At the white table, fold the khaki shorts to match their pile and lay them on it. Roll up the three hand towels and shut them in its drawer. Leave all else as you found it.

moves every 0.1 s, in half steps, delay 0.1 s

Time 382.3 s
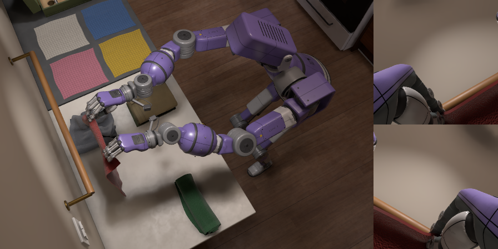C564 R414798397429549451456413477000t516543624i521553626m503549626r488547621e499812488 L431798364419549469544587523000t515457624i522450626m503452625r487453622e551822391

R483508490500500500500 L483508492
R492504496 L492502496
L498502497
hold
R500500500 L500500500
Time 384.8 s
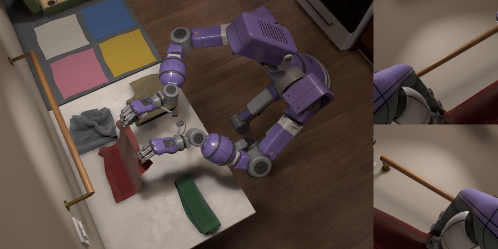C564 R443838412430552451454415476000t516543624i521553626m503549626r488547621e496837518 L460838380420552470546585525000t515457624i522450626m503452625r487453622e577866381

R543554524 L544554523501500497500
R544556523502500499500e508524526 L544556523e545536503
R546556525 L546556525
R546556525501500497500 L546556525501500497500
R546554525501500497500 L546554525
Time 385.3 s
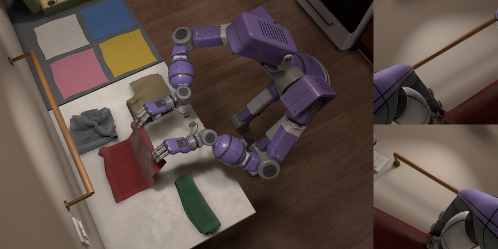C564 R455852419430553452452416475000t516543624i521553626m503549626r488547621e499845525 L472852386421553470547585525000t515457624i522450626m503452625r487453622e590876383

R546554525 L547556524502500496500
R547556524502500499500e512524518 L547556524
R546554525 L544552523e549526513
R546554525503500498500 L546554525e551524514
R546554525502500496500 L546554525502500499500
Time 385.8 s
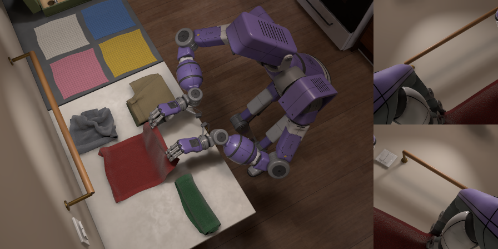C564 R469869426431555452451417474000t516543624i521553626m503549626r488547621e502853530 L486868393422555471549583525000t515457624i522450626m503452625r487453622e604885387

R546554525 L547554524
R548554525 L547552524501500497500
R548554525502500499500e519526514 L548554525
R546550525e517522510 L546550525
R541546521e516522509 L541548521502500499500
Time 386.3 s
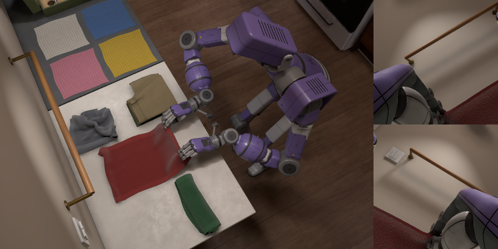C564 R481881432432556453450417474000t516543624i521553626m503549626r488547621e508860534 L498881399422556471550583526000t515457624i522450626m503452625r487453622e618890393

R533538517501500497500 L533538517
R523528513 L523528513e524502508
R516518509 L516518509
R508510504 L508510504
hold
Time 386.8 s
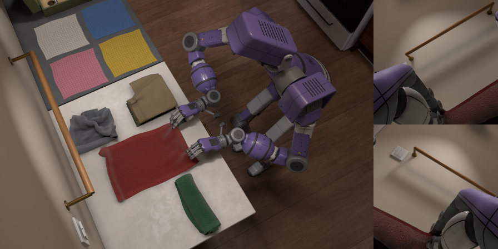C564 R488889436433557453449418473000t516543624i521553626m503549626r488547621e510864535 L505889403422556472550582526000t515457624i522450626m503452625r487453622e625891396

R500500500
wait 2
B497500500
B486500499
L503498501499500498500 B471500498
B457501497
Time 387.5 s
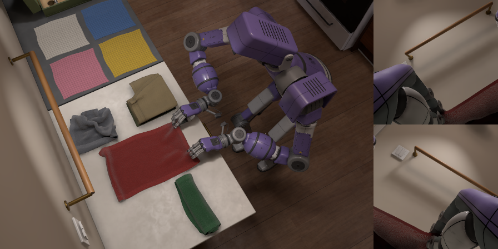C564 R492890439433557453449418473000t516543624i521553626m503549626r488547621e516864538 L509890406423557472551582526000t515457624i522450626m503452625r487453622e629891398

B447502496
B444502496
B448501496
B458501497
B471501498
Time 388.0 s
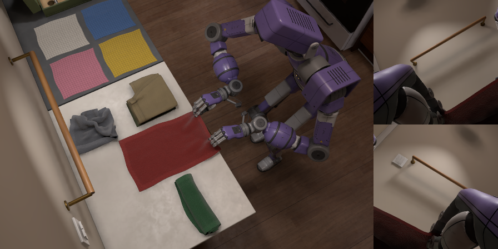C564 R518889454432557454449418474000t516543624i521553626m503549626r488547621e541864552 L535889421422557473551582525000t515457624i522450626m503452625r487453622e653891410

B488500499
hold
hold
hold
hold
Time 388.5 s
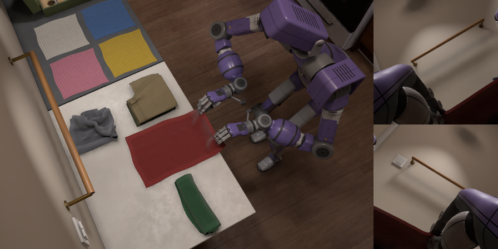C564 R519890454432557454449418474000t516543624i521553626m503549626r488547621e543864553 L535890421422557473551582525000t515457624i522450626m503452625r487453622e655891412

hold
hold
R500506500 L500506500
R502514499 L504514499
R503522498 L506522498502498499500
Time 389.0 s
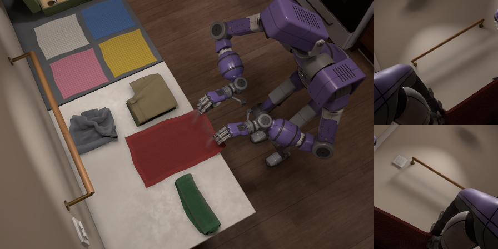C564 R519891454432557454449418474000t516543624i521553626m503549626r488547621e544865553 L536891422422557473551582525000t515457624i522450626m503452625r487453622e656891412

R504528499502498499500 L506528498
R506532498 L506532498
R505532497501498497500 L506532498501498497500
R505528497 L505530497
R504524499 L503524498
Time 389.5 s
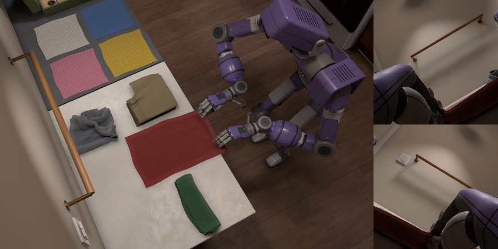C564 R521899454433558454448419473000t516543624i521553626m503549626r488547621e546868552 L537899421424558472552581527000t515457624i522450626m503452625r487453622e658892415

R503518501e501502494 L504518499
R502512499 L504512499
hold
R500504500
hold
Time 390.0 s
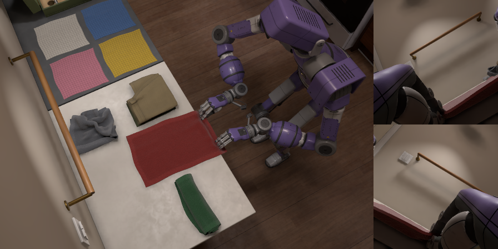C564 R521902454433558454448419473000t516543624i521553626m503549626r488547621e546868551 L538902421424558472552581527000t515457624i522450626m503452625r487453622e659892416

hold
hold
hold
R498500501
R497500499
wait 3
R498498501504500495500 L499498498504498495500
R497494499505500489500 L499494498505498489500
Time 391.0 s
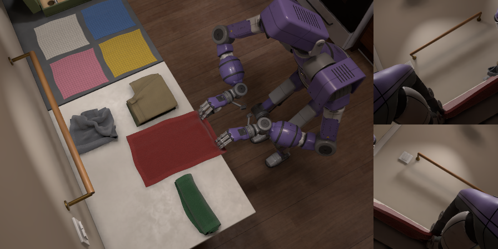C564 R521901453434560454447420472000t516543624i521553626m503549626r488547621e546868551 L538901421425560472553580528000t515457624i522450626m503452625r487453622e659892416

R497490499509500484500 L496490498507500486500
R497490499511500481500 L496488498509500482500e481490472
R494488499512500478500 L496486498512500478500
R493486497513500477500 L496488498512500475500
R494488499513500477500e480472499 L495488496512500475500
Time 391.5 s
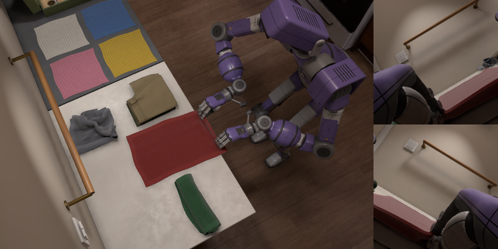C564 R520899453445573460435432466000t516544624i521553626m503549626r488547621e543863552 L538899421435573478565568534000t515456623i522450626m503452625r487453622e654890410

R494490499512500475500e479470497 L495490496515500476500
R493490497512500475500 L495490496515500476500
R492490496513500477500 L495490496512500475500
R492490496513500477500 L492490496512500475500
R492490496514500474500 L491492494512500475500
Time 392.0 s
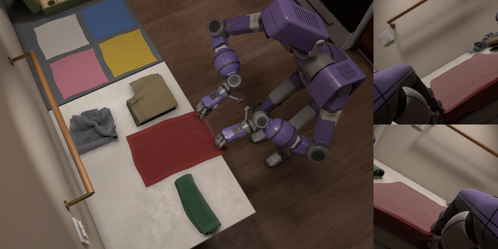C564 R519897453463587469422452460000t516544623i521554626m503549626r488547621e538857551 L537897420453588487578547541000t515456623i522449626m503452625r487453622e644887404

R492492496514500474500 L491492494512500475500
R491492497512500475500 L489492495514500474500
R491494497513500477500e484470487 L489494495515500476500e455480487
R489496495515500476500e483468485 L491494494513500477500
R488494493514500474500 L491494494512500475500
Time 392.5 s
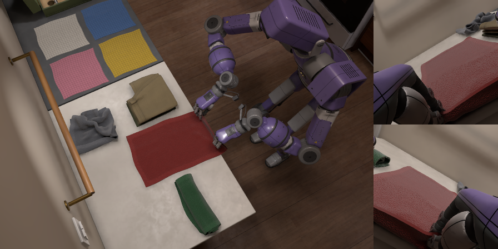C564 R518896452484597480414476455000t516545623i521554627m503549626r488547621e534849547 L535896419475597499586523545000t515456623i522449626m503452625r487453622e632882401

R489496495512500475500 L489496495512500475500
R489498495512500475500t504536478 L489496495513500477500
R489498495512500475500 L488498493513500477500
R489498495513500477500 L490500492512500475500i495528485
R489500495513500477500 L491500494512500475500
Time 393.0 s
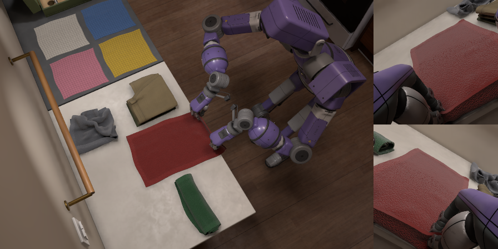C564 R516895451509599493411505454000t517546623i521555627m503549626r488547621e531845542 L533895418500599512588495547000t515455623i522449626m503452625r487453622e620878402

R489502495513500477500 L489500495513500477500
R489502495513500477500 L489502495513500477500
R489502495514500474500 L490502492512500475500
R489504495514500474500e494486470 L488504493512500475500
R488504496513500477500 L488504493513500477500
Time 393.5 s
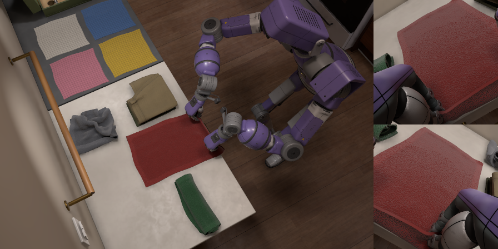C564 R514895450530595504415528456000t517546623i521555627m503549626r488547621e530842534 L531895417520595522585472545000t515455623i522449626m503452625r487453622e609872403

R487504494513500477500 L488504493513500477500t506464478
R488504493513500477500 L488504493512500475500
R488506493513500477500 L488506493510500476500
R487508494513500477500 L488506493512500478500e464460500
R486506493512500478500 L487506492513500477500e463452496
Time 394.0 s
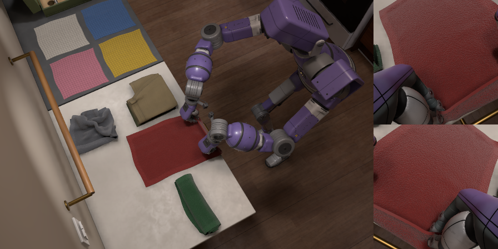C564 R512896449550585515424552461000t517546623i521555627m503549626r488547621e530841522 L529896416541585533576448540000t515455623i522449626m503452625r487453622e598863405

R486504493511500481500 L487506492511500481500e465456502
R487504494508500483500 L488504493509500484500e468462507
R489504495507500488500 L491502494507500488500e476468507
R493504497504500492500 L494504494504500492500e483478504
R497502499502500496500 Le493488500
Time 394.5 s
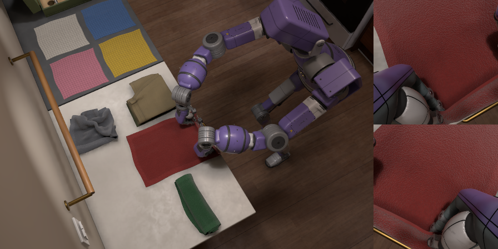C564 R509897447563575521434566465000t517546623i521556627m503549626r488547621e532840511 L526897415554574540566433534000t515454623i522448626m503452625r487453622e591854407

R498500501 L499500498
hold
hold
R492504498493500514500t504534479m503486492 L494502494492500513500t506466480i495527486
R485504496487500528500t502521488i498482491m502495495r499507501 L487504492485500527500t504479488i497514494m502503496r500493501e533524473
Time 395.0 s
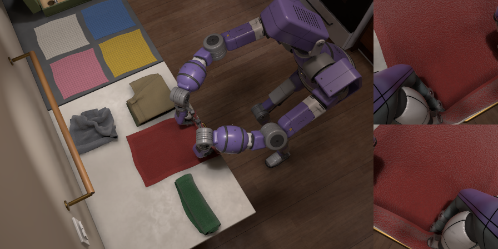C564 R509897447563574521434566465000t517546623i521556627m503549626r488547621e532840512 L526897415553574540567434534000t515454623i522448626m503452625r487453622e592854406

R489502498483500533500t499495499i500502498m501511499r499515501 L490502492481500532500t501504499i499496499m500485501r499486501
R493498500483500533500t499475502i501516499m500520500r500524502 L497500495482500531500t500525502i499480499m499473502r499477501
R496496501482500534500t499470503i503516499m501525501r500517500 L498496497483500533500t501530502i500480499m501477500r500478500
R499494498481500532500t498473502i502516499m501518500r501509499 L497496499485500534500t501526501i499481498m502486498r501487499
R499496498482500531500t500490500i501506499m501508499r501506499e497500545 L499496498483500533500t500510500i500492499m502493498r501494499
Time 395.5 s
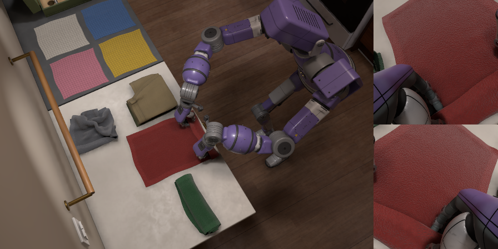C564 R505898446538592509418537457033t515524624i521572626m504571626r487569622e530842526 L523898413529592526582462543033t515477624i521429626m503428626r486428623e603862399

R499496498484500530500t500499500i500501500m500501499 L500494500484500530500t500501500i500499500m500498500
R498496497486500526500m500499500r500504500 L497496499486500526500m500501501
R498500497487500521500 L494500499488500522500
R496502498489500519500i500499500 L494502499490500521500
R496504498489500519500 L496502498492500520500
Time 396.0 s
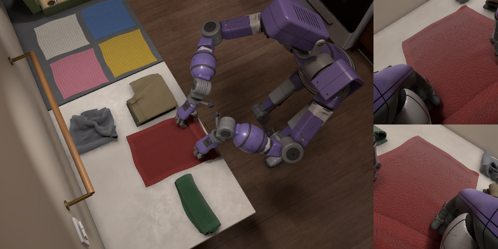C564 R504897445514599496412510454041t515519624i521575626m504575625r488575622e530843534 L521897412504599514588490546041t515481624i521426625m504425626r487425622e612867396

R496502498489500519500 L496502498491500518500
R494500499489500519500 L496502498489500519500
R496502498491500518500 L496502498489500519500
R496502498491500518500 L497502499491500518500
L499500498495500511500
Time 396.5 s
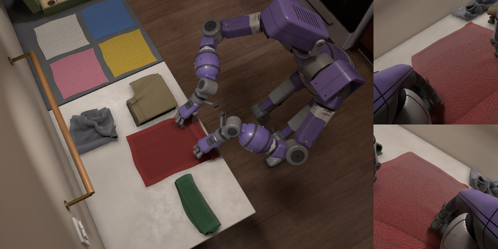C564 R502898444496599486412490454040t515519624i521574625m504575625r488575622e532847538 L519898411486599504588510546040t515481624i521426625m504426626r487425622e618871396

R500500500498500504500
hold
hold
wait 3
R501494502501500502500 L500494500497500499500
R501488504503500505500 L504488499493498500500
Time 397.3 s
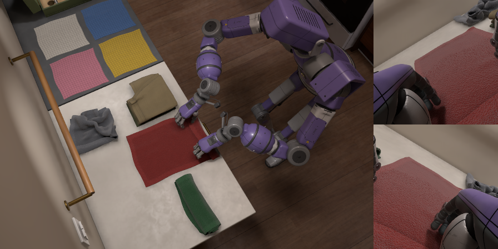C564 R502898444493599485412486454040t515519624i521574625m504575625r488575622e532847538 L519897411483599503588514546040t515481624i521426625m504426626r487425622e618872396

R501484504504502507500 L504486499493498500500
R502484503504502507500e494486499 L504486499493500500500
R502486503503500505500 L504486499493500500500
R502488506503500505500 L506486498493498500500
hold
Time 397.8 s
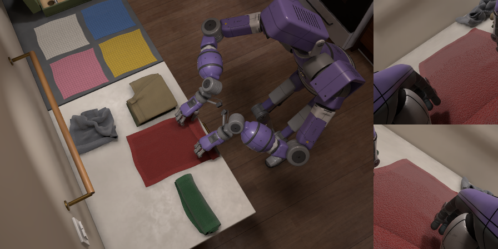C564 R502894445487598488413483454040t515519624i521574625m504575625r488575622e531844538 L520894410483598496587517546040t515481624i521426625m504426626r487425622e618871395

R500498500 L500498500
hold
hold
R508500504503500498500 L507500503502500499500e503494493
R514500507504500495500 L514500507502502496500
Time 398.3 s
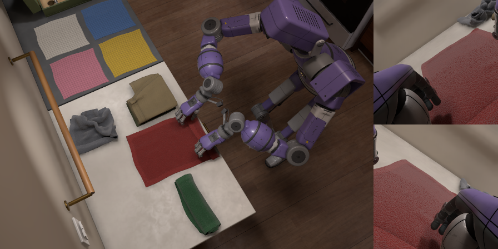C564 R502893445486598489413483454040t515519624i521574625m504575625r488575622e531844538 L520893410483598495587517546040t515481624i521426625m504426626r487425622e618870395

R519500511503500493500 L519500511503500493500
R523500513503500493500 L523500513503500493500
R527500515 L526498514504500495500
R528500513502500496500 L529500514502500496500
R526500514 L528502513502500496500
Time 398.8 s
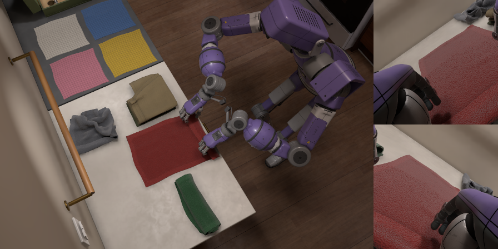C564 R508893449491599491412488454040t515519624i521574625m504575625r488575622e531844541 L527893413488599498588512546040t515481624i521426625m504426626r487425622e620871394

R525500512 L525502512
R523504513499500503500 L522502512498500501500
R521508513497500507500 L521508513496500505500
R519520511493500514500 L519518511493500514500
R517526508490500521500e510524515 L518526509488500522500
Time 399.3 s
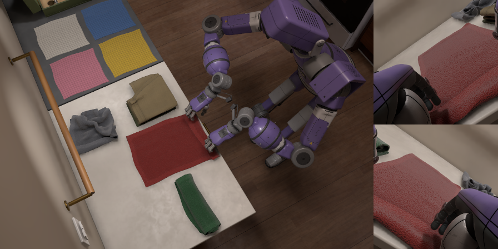C564 R514894452488599490413485454040t515519624i521574625m504575625r488575622e533847544 L533894417486599496588515546040t515481624i521426625m504426626r487425622e626874394

R513526506487500523500e511524512 L512528507488500525500
R507524503487500523500 L505526504487500523500
R504524502488500522500 L504522502488500522500
R503522501488500522500 L503522501488500522500e533512507
R501520502489500519500 L502518499489500519500
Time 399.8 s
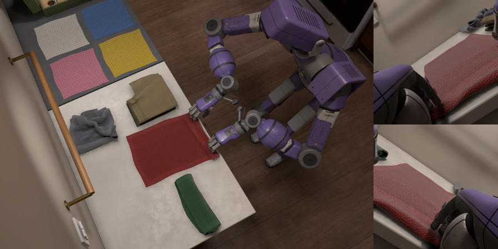C564 R516901453468592479418462457040t515519624i521574625m504575625r488575622e536855547 L535901418465592486582538543040t515481624i521426625m504426626r487425622e637879396

R500516500491500516500 L501516502491500516500
R500512500495500511500 L501512502495500511500
R500508500497500507500 L501508502497500507500
R500504500498500504500 L500504500498500504500
hold
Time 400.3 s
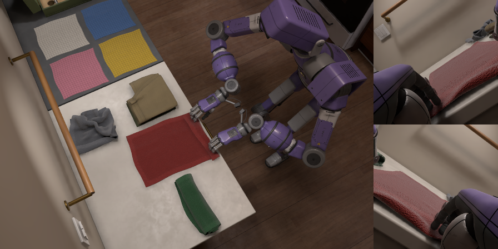C564 R516903452457587474423450460040t515519624i521574625m504575625r488575622e538858548 L535903417455587480577550540040t515481624i521426625m504425626r487425622e640881397

hold
Lm499500499
R500502500498500501500 L500502500499500503500
R501506502492500513500 L503506501493500514500
R505510504486500526500 L507510503486500526500m500501500
R509512506485500532500e519530499 L508512504484500530500
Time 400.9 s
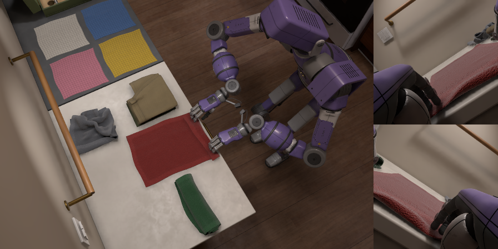C564 R516904453452582470427443462040t515519624i521574625m504575625r488575622e540861548 L535904417448582477573557538041t515481624i521426625m504425625r487425622e644883399

R511514505485500532500m500499500e518528495 L508512504482500531500
R509512503483500528500i499500500e517528493 L508512504484500530500
R509510503486500526500 L508510504486500526500
R507508503488500522500 L508510504488500522500
R507508503487500521500i500499500 L508508504490500521500m500501500e507504510
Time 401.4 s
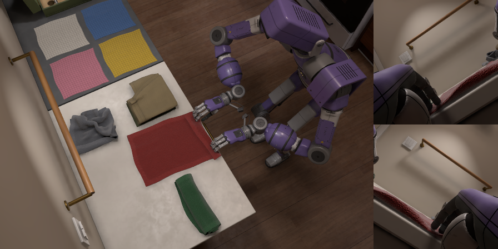C564 R517906453432562461445422471041t515519624i520575626m504575626r488575622e544868547 L536906418429562467555578529041t515481624i521425625m504425625r487425622e650887405

R508506504491500516500i500498499m499498499 L508506504491500516500m500501501
R508504504497500509500 L508504504494500509500i500501500
R508502504 L508502504m501502500
R509502503i501499500m500498500 L508500504
R509502506 L508500504
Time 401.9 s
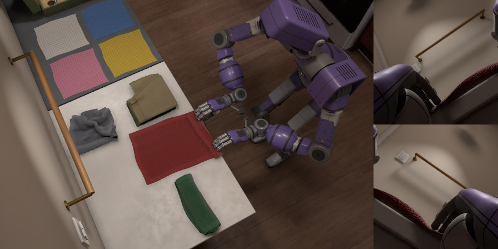C564 R519906454427553458453415475040t515519624i520574625m503574625r488575622e546870547 L538906419423553464547585524041t515481624i521425625m504425626r487425622e651888406

R509502506 L508502504i500501500
R508500504m501498500 L509502503
R507500503 L508500504
R506500501 Lm499502499
hold
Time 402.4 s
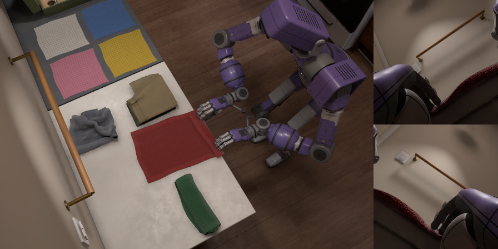C564 R521906455427553458453415475040t515519624i521574625m504574625r488575622e547871547 L540906420423553464547585524040t515481624i521425625m505426626r487425622e653888406

R500500500m500499500
Ri499499501 Li500501500m500501500
Rm500500499
hold
Ri500499500
L499502498m501500500
hold
Ri500500499
Lm499500500
Rm500500501
Rt500505500i500495500m500496501r500495500 L500500500t500496500i500506500m500505500r500505500
R499498498i500496500 L499498498m500505500
